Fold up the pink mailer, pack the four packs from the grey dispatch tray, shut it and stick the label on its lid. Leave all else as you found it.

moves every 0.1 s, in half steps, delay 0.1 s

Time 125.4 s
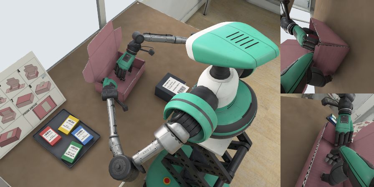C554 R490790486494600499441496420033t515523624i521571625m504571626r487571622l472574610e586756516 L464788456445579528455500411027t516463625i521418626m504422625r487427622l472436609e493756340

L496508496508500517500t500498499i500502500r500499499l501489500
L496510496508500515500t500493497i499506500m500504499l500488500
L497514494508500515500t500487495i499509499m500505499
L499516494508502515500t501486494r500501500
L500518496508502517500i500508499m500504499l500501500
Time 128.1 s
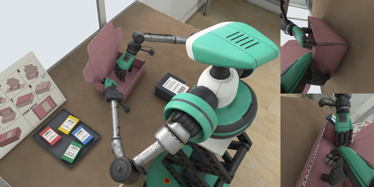C554 R490790486494600499441496420033t515523625i521571625m504571626r487571622l472574610e586756516 L463787455438573528458498409009t515456623i521432624m504432623r487432620l473428609e494755338

L500518502512508515500t503483493i500503499m500499500
L500524500512508515500t501484493i500501500
L502540498510506517500t500484493l500501500
L502554498510506517500t499484493i499500500m500499500
L500556498t499484494
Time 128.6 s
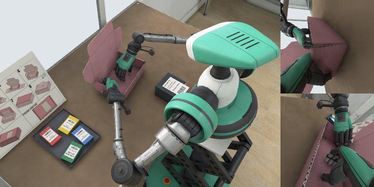C554 R491790486494600499441496420033t515523624i521571625m504571626r487571622l472574610e586756516 L463786456432567531458499409013t518459624i521431624m504431624r487430621l473428609e495756337

Lt500484494l500499500
R494504503t500496501 L494504503500500500500i501499500
L492502503
R496504502500500500500 Lt504483494i501502500m500501501r500501500l500501500
Lt501487495i500504499m500502500
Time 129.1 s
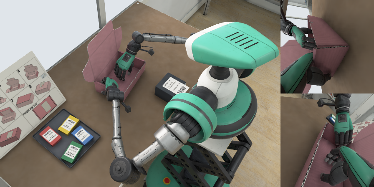C554 R490790486495600499441496420036t516520625i521571625m504571626r487571622l472574610e586756516 L462787456435571528459499409012t515457623i521430624m504430624r487430621l473427609e494756338

Rt499500500
L502510500507506507500t501479490i499509498m500504499r500502500l500501500
Rt499500499 L504516498509510511500t502470484i499512497m500506498r500503500l500502500
Rt498501499 L506520497510512513500t502469483r500503499
L504524496510510513500t503467482i500510497m500506498r500503499
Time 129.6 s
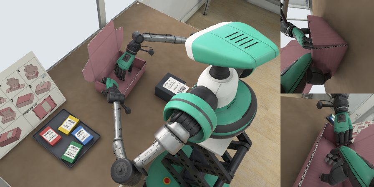C554 R490790486494600499441496420035t516520625i521571625m504571626r487571622l472574610e586756516 L463786457433567532457500410005t517455623i520435623m504434623r487433621l473429609e495756337

L501526494507508509500r500503499l500502500
Rt497501500 L501524492504506504500
Rt497502500 L501522494504506500500
Rt497502500 L501520494504508500500l500502500
L501518494504508498500
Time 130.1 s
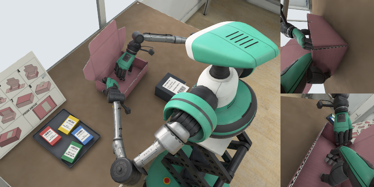C554 R490790486495600499441496420035t515521624i521571625m504571626r487571622l472574610e586756516 L463786457434569531456499410004t515453623i520435624m504434623r487433621l473431609e494755338

Rt497502500 L501516494502506496500l500501500
L501516494502506496500l500499500
Rt498502500
hold
Rt499502499
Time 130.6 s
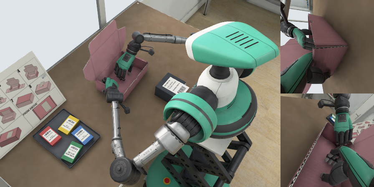C554 R490790486494600499441496420033t514523625i521571625m504571626r487571622l472574610e586756516 L463787457436570531456500410004t515453623i520435624m504433624r487433621l473432609e494755338

hold
L502520496504504504500t504474486i500507498m500505499r501502500l500501500
Rt500501500 L502526500510504513500t504478490i500505499m500503500
Rt501501500 L502538502510504517500t503481491i500503499m500502500
Rt501500500 L502556500510504517500t502483493i500502500r500502500l500499500
L500564496508504515500t502484493i500501500
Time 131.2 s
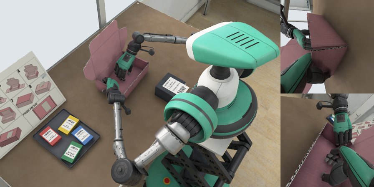C554 R491790486494600499441496420032t514523624i521571625m504571626r487571622l472574610e586756516 L464787457433566534456501410006t515454624i521435624m504433624r488432621l473432609e496757337

L497566494t502484493m500501499
R494504503t501500501 L494504503500500500500t503484493l499500500
Lr500502500
hold
Lt503486495m500503500l500501500
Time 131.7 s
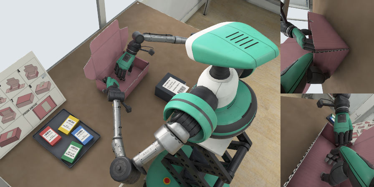C554 R490790486495600499441496420033t516522625i521571625m504571626r487571622l472574610e586756516 L464787458435569531457500410006t513454623i521434624m504433624r488432622l472431609e495757338

Rt499500500 Lr500504499
R500494500 L498504500t501491497m500502500r500503499
R500468500 Lt500498499i500501500m500500499r500501500l500499500
R500436504 Lt500501499i500499500m500499499r500499500
R505410505 Lt500501499i500498500m500498499r500498500l500498500
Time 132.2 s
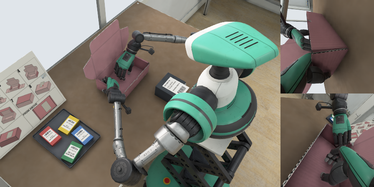C554 R490786486494600499441496420033t515523625i521571625m504571626r487571622l472574610e585754517 L464787458433567533456501410007t514455624i521434624m504432624r488432622l472431609e495757338

R509400511 L500500500502504500500t499501500i500497500m500497500r500497500l500497500
R516400520 L500490500497516494500t499502500i500497500m500497500r500497500l500496500
R529416537 L500476502493522489500t500512500i500492501m500492501r500493500l500493500
R547450561 L502464502490518481500t501526500i500486501m500487501r500489499l500489500
R560480582e558486529 L506464501485512476500t501528500i500482501m500483501r500488500l500485500
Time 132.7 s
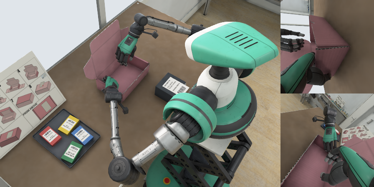C554 R495762492494600499441496420033t515523625i521571625m504571626r487571622l472574610e588746523 L464784458441572537447500415022t514463624i521427625m504425624r488425622l472424610e491751339

R565496589e566488529 L508464501483506474500t501525500i500481500m500482500r500485500l500485499
R567498587 L508464499483502472500i500488500m500488500l500492498
R566502585500502498500 L506466499483500472500i500495500m500495500r500495499l500498499
R565502587498506500500 L504468498481500472500i500501500m500501500r500501499l500501500
R567508587492514503500 L506468499480500470500i500504500m500504500r500503500
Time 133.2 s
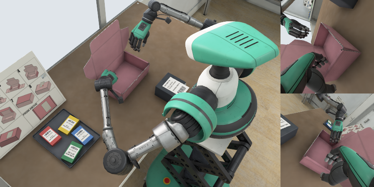C554 R513760515494600499440495420033t515523625i521571625m504571626r487571622l472574610e606744528 L467775458463589526444501417072t515493624i521406625m504406625r488409622l473412609e486749348

R569514587489520505500 L506468499483500472500i500504500m500505500
R571516586489524507500 L506468499483498472500i500504500m500505500
R570516584489526507500e587486500 L503460488481498472500i500504500l499496499
R570516582487526506500 L493440461481494472500
R559514570489522505500 L482436434485486476500i500501500
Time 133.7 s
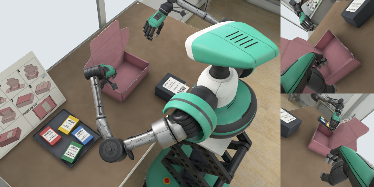C554 R532763538486599491426483435033t515523625i521571625m504571626r487571622l472574610e629742529 L469766455488599509444501417066t515493624i521412625m504412625r488412622l473412610e482745357

R531508539494512503500 L472460417492468485500
L466490413497452492500
L462508416500446496500
R500500498 L462514420502446498500e542454396
L465514422502448498500
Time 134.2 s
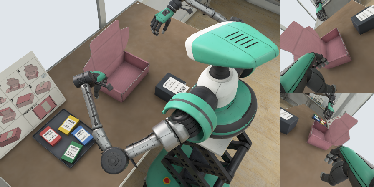C554 R537765545483598488421479442033t515523625i521571625m504571626r487571622l472574610e633742528 L460760433497600503478502402066t515493624i521413625m504412625r488412622l473410609e488736334

L467512423502448500500
L467512423500448500500
L465512422500448500500
L465514422502446498500
L465514424502446500500
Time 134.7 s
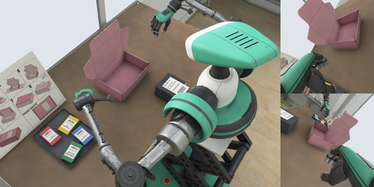C554 R538765545483598488421479442033t515523625i521571625m504571626r487571622l472574610e633742528 L451763413497600503527503404066t515493624i521413625m504412625r488412622l473410609e503713315

L465514424502448500500
L465512424502448500500
L465512422500446498500
L465514422500446498500
L465514422500448500500
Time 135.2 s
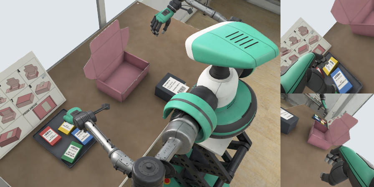C554 R538765545483598488421479442033t515523625i521571625m504571626r487571622l472574610e633742528 L441767392498600503570504429066t515493624i521413625m504412625r488412622l473410609e514696312

L468522429502452500500
L473548443500460500500
L479558460500472500500
L490536481500486500500
hold
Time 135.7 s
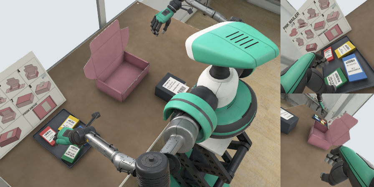C554 R538765545483598488421479442033t515523625i521571625m504571626r487571622l472574610e633742528 L434778377498600503591504458066t515493624i521413625m504412625r488412622l473410609e514694313

hold
hold
hold
hold
L500498498
hold
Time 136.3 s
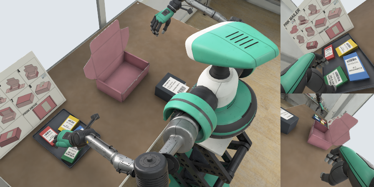C554 R538765545483598488421479442033t515523625i521571625m504571626r487571622l472574610e633742528 L434778377497600503591504458066t515493624i521413625m504412625r488412622l473410609e514693313

hold
hold
L500526502498498496500
L500550504493498495500
L500550502496498496500
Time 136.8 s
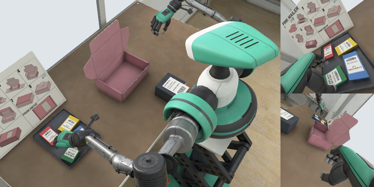C554 R538765545483598488421479442033t515523625i521571625m504571626r487571622l472574610e633742528 L434783377499600501591501459066t515493624i521413625m504412625r488412622l473410609e511696314

L500536500
L496518502
L493506505
L490500503
L492500503
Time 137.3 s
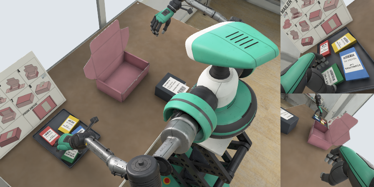C554 R538765545483598488421479442033t515523625i521571625m504571626r487571622l472574610e633742528 L433788378500600500591500460066t515493624i521413625m504412625r488412622l473410609e509701314

L498502500
L504504498
L504510498
L502512500
L500510500
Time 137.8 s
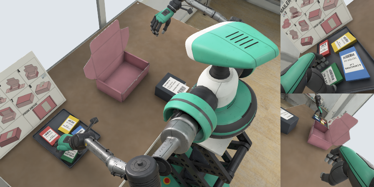C554 R538765545483598488421479442033t515523625i521571625m504571626r487571622l472574610e633742528 L433790378500600500591500459066t515494624i521413625m504412625r488412622l473410609e508701314

hold
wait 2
Lt500494500i500505500m500505500r500505500l500504500
hold
Lt500494500i500505500m500505500l500504500
Lt500495500i500505500m500505500r500505500l500504500
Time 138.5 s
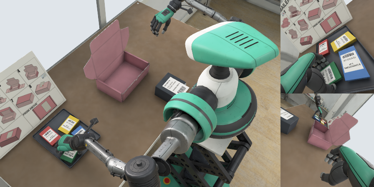C554 R538765545483598488421479442033t515523625i521571625m504571626r487571622l472574610e633742528 L433790378500600500591500459057t515489624i521417625m504417625r488416622l473414609e508702314

Lt500495500i500505500m500505500r500505500l500505500
Lt500501500i501500500m500505500r500505500l500504500
Lt500490500i500504500m500501500r500504500l499504500
Lt501478497i500510499m500503499
Lt502469494i499515498m500505499r500504499
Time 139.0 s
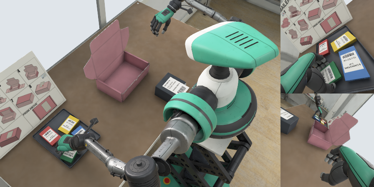C554 R538765545483598488421479442033t515523625i521571625m504571626r487571622l472574610e633742528 L433790378500600500591500459053t516487624i521420626m504420625r488421622l472421609e508702314

Lm500507499
Lt501470493i500517497m501509498l500502500
hold
hold
L500486500
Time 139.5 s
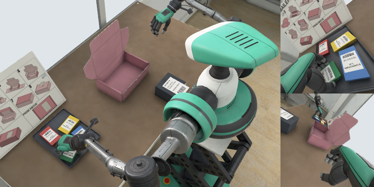C554 R538765545483598488421479442033t515523625i521571625m504571626r487571622l472574610e633742528 L433790378500600500591500459050t516485624i521420625m504420625r487421622l472423609e508702314

L500468500
L502436502
L505410507500504500500
L520408532500514500500e524476495
L536426562500528500500
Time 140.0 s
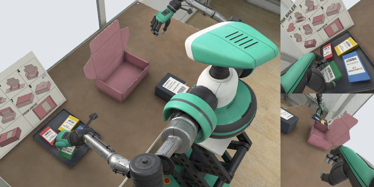C554 R538765545483598488421479442033t515523625i521571625m504571626r487571622l472574610e633742528 L433775379499600500591501458050t516485624i521420625m504420625r487421622l472424609e513695313

L551454589500540498500
L559476606500546498500
L562486614500550498500
L564488613500552500500
L566488613502550500500
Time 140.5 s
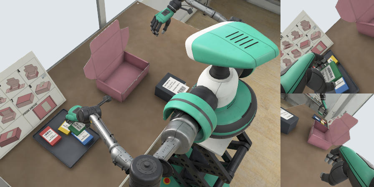C554 R538765545483598488421479442033t515523625i521571625m504571626r487571622l472574610e633742528 L448766404500600499567500426050t516485624i521420625m504420625r487421622l472424609e506706315

L565488611502550498500
L561488610502550498500e434666570
L561488612500550500500t500471493e437638600
L564486615500550500500
L566486615500550500500
